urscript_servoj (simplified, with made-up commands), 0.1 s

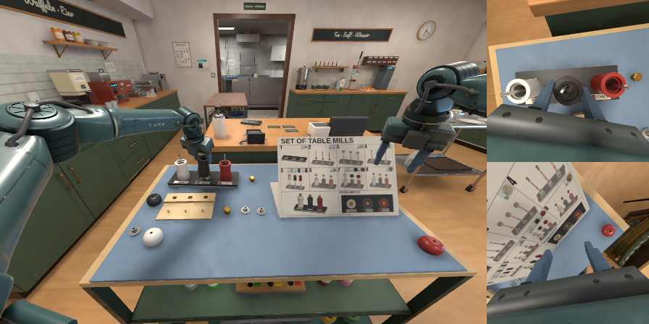R joints 114 41 -102 71 -82 93 50, 578 -303 1079, 16 -6 -98, -37 -93 0, 62. L joints 111 37 -121 68 -82 60 22, 655 308 977, 39 6 -92, -10 -99 -11, 49. Torso joints 358. Base. Camera 117 19 1310, 84 18 -51, 21 -98 0
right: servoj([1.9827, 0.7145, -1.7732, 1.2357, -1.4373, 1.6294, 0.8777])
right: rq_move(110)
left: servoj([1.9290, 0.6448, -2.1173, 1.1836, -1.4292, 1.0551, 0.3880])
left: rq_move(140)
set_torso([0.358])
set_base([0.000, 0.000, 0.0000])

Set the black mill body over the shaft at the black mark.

right: servoj([1.9828, 0.7152, -1.7734, 1.2366, -1.4374, 1.6292, 0.8779])
left: servoj([1.9101, 0.6702, -2.0908, 1.1688, -1.3904, 1.0410, 0.3512])
left: rq_move(163)
set_base([0.000, 0.000, 0.0001])
